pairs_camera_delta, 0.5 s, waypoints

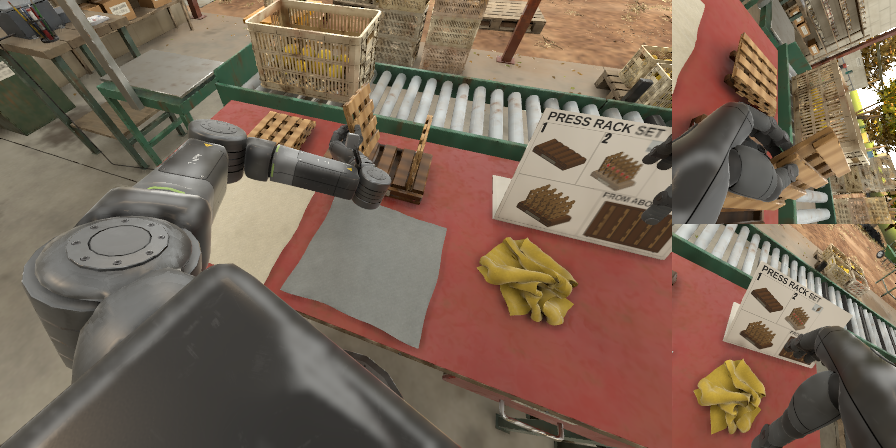R 397 -50 318, 1 57 82, 60 -66 45, 96, tips 15 -12 123, 21 106 124, 4 106 125, -13 107 122, -28 104 102. L 46 -250 679, 36 -79 49, 87 9 -48, 10, tips 16 -38 123, 22 -63 124, 5 -64 124, -13 -63 121, -28 -64 109. Base. Head 37 54. Camera 1419, -1 -57 -82

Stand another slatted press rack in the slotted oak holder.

R: position x=+0 y=+0 z=+0 rotation rx=-0.1 ry=+0.0 rz=+0.1 | L: position x=+87 y=+34 z=-5 rotation rx=+9.0 ry=-12.9 rz=+7.5 grip=-10 thumb thumb_x=+6 thumb_y=-37 thumb_z=-22 index index_x=-2 index_y=+22 index_z=-10 middle middle_x=+0 middle_y=+5 middle_z=-2 ring ring_x=+1 ring_y=+5 ring_z=-2 little little_x=+0 little_y=-1 little_z=+0 | base forward=+0 left=+0 turn_left=+0.0
